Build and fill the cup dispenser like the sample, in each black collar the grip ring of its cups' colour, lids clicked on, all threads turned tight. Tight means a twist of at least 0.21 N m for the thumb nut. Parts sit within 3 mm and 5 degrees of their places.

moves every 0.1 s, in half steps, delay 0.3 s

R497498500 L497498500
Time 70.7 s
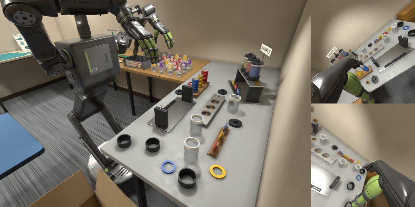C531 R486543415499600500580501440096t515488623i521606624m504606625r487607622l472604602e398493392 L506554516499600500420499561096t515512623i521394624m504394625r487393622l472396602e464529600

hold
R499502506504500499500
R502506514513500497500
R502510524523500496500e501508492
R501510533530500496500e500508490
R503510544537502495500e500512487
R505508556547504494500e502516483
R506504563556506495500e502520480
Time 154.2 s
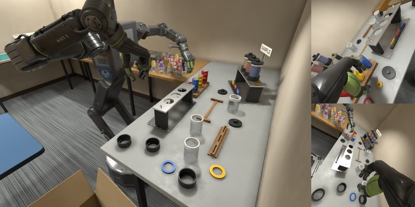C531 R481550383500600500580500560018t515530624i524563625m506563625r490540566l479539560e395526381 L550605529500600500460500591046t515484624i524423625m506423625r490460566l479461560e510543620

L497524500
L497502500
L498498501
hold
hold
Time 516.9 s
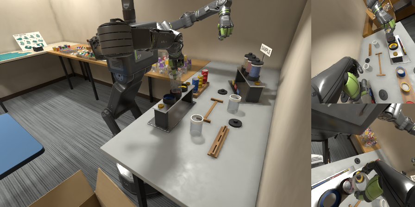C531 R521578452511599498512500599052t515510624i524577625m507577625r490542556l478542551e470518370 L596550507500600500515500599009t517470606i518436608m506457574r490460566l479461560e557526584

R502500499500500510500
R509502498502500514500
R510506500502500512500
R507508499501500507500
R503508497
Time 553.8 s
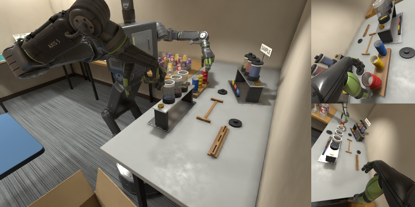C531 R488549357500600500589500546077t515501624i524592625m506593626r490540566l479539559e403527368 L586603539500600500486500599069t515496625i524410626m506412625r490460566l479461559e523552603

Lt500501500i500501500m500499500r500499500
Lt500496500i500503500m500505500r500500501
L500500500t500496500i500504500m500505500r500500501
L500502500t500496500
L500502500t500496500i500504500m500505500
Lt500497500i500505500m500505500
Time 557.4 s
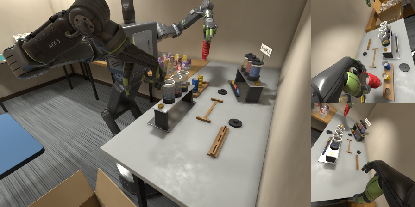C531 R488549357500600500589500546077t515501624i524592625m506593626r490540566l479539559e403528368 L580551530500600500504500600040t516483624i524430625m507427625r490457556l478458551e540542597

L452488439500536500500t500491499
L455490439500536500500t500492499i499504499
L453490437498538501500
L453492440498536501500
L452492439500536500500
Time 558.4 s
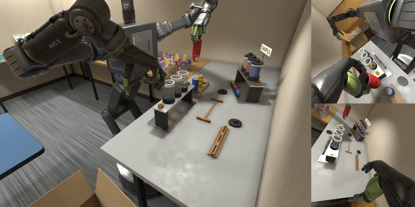C531 R488549357500600500589500546077t515501624i524592625m506593626r490540566l479539559e403528368 L556544498500600501566499575040t515484624i524430626m507427625r490457556l478458551e560524581

L453492440499538498500
L453492440498538501500m500506498
L453494440498536501500t500489498
L453494440498536501500t500488498e517470405
L453494440500538500500e510470403
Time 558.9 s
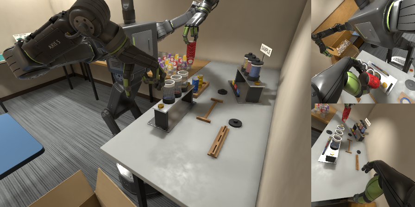C531 R488549357500600500589500546077t515501624i524592625m506593626r490540566l479539559e403528368 L543542479500600501589500545040t516484625i523430626m506427625r490457556l478458551e571512556

L453494443500536500500e505478400
L453494443500536500500e500484396
L454494442498536501500e494488399
L458500446498534501500e492504400
L469516463497526500500e499524423
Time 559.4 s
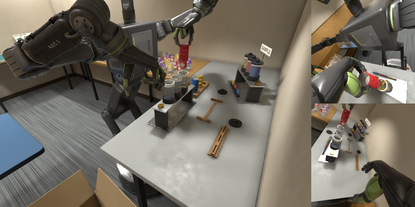C531 R488550357500600500589500546077t515501624i524592625m506593626r490540566l479539559e403528368 L530541462500600502599500512040t516484624i523430626m506427625r490457556l478458551e574505529

L483528480499514498500t500490499e503528456
L493520495500506500500t500492499i500504499m500505499
L498508504
Li500503499
hold
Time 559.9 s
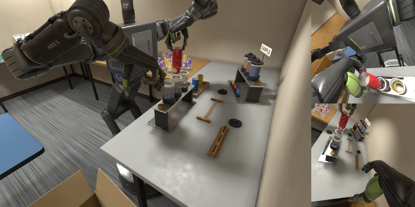C531 R488550357500600500589500546077t515501624i524592625m506593626r490540566l479539559e403528368 L522545451500600501599500489040t516484624i523430625m506427625r490457556l478458551e573508513

L498498501
hold
hold
hold
hold
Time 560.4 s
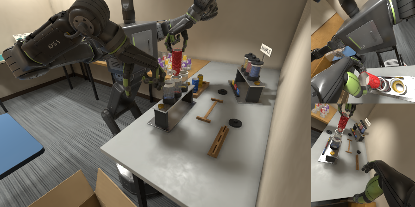C531 R488549357500600500589500546077t515501624i524592625m506593626r490540566l479539559e403528368 L522546451499600501599501488040t516484624i524430625m506427625r490457556l478458551e573509512

hold
L499498506
L501498507
hold
hold
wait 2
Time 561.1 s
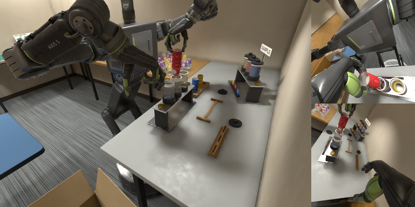C531 R488549357500600500589500546077t515501624i524592625m506593626r490540566l479539559e403528368 L522545451499600501599501488041t516484624i524430625m506427625r490457556l478458551e574509513

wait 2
L496512508496500498500
L493526511492500496500
L495536509492500496500
L498540507e506512508
L498538504
L500532503499500498500
L500520503t499491499
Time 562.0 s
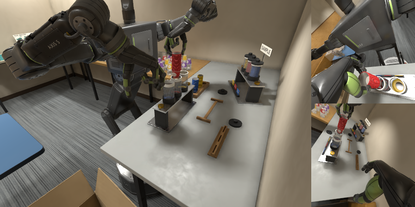C531 R488549357500600500589500546077t515501624i524592625m506593626r490540566l479539559e403528368 L521552452501600497599498488041t516484624i524430625m506427625r490457556l478458551e575511515

hold
L498498504
hold
hold
hold
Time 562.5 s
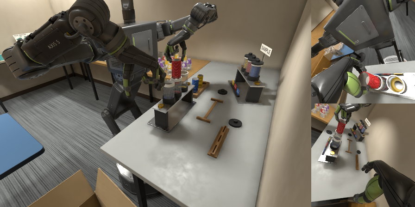C531 R488549357500600500589500546077t515501624i524592625m506593626r490540566l479539559e403528368 L521558452502600496599497488040t515484624i524430625m506427625r490457556l478458551e576513515

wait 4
L501504504
L502510506501500502500
L501518504
L500526503
L500536503
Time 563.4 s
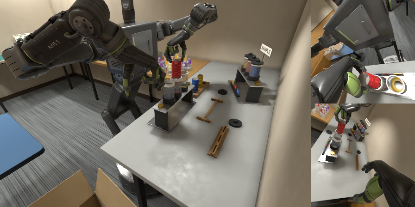C531 R488549357500600500589500546077t515501624i524592625m506593626r490540566l479539559e403528368 L521559453502600497599498488040t515484624i524430625m506427625r490457556l478458551e576514515

L498544504e504518499
L498548504e504520499
L500546503e506522501
L500544503e506522501
L500538503
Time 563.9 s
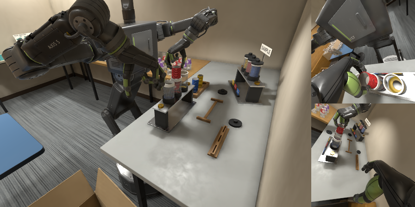C531 R488549357500600500589500546077t515501624i524592625m506593626r490540566l479539559e403528368 L521569453501600497599498488040t515484624i524430625m506427625r490457556l478458551e577519515

L500522503t501491499i499503500
hold
hold
hold
Lt500496499i500502499m500503499
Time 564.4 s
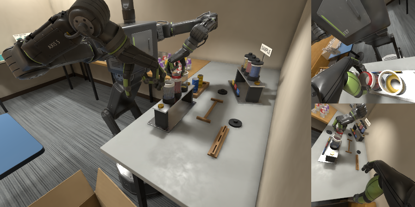C531 R488549357500600500589500546077t515501624i524592625m506593626r490540566l479539559e403528368 L521578453501600497599498488041t515484624i524430625m506427625r490457556l478458551e578523515

L500496503t499500500i500500499m500501500
Lt500502500i500498500m500498500
L500494503t500504500i500495500m500495500
L500492503t500509500i500486501m500488500r500501502l500501501
L500490503t500510500i500485500m500487500r500502505l501503503
Lt500505500i500489500m500491500r500501504l501502505
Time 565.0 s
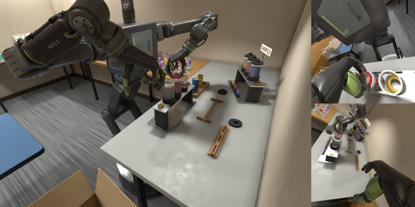C531 R488549357500600500589500546077t515501624i524592625m506593626r490540566l479539559e403528368 L521577453501600497599498488043t515486624i524429625m506426625r490457556l478458551e578523515

Lr500502506
Lr500501505l500500502
Ll500499503
L502494506500498500500r500500502
L508476516500496500500r500500502l500500503
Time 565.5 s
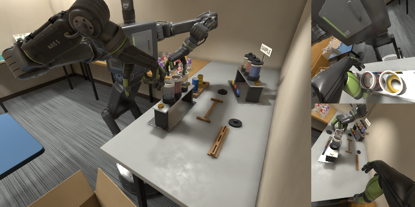C531 R488549357500600500589500546077t515501624i524592625m506593626r490540566l479539559e403528368 L521576453501600497599498488066t515494624i524413625m506413625r490458561l479461555e578523515

L521460532498492501500
L540468555498486501500e506486579
L557486575501480502500l501500501
L563500585501476502500
L564506587503476500500
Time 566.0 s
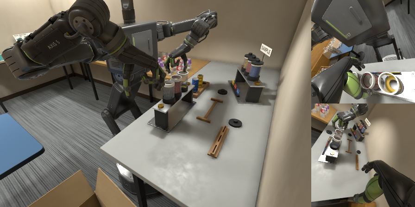C531 R488550357500600500589500546077t515501624i524592625m506593626r490540566l479539559e403528368 L525571457501600496600499493066t515494624i524413625m506413625r490459566l478461559e578520525

L565506584503476500500e480516610
L563506583503476500500e470512605
L563506583503478500500
L563506583501478502500
L562510581501478502500
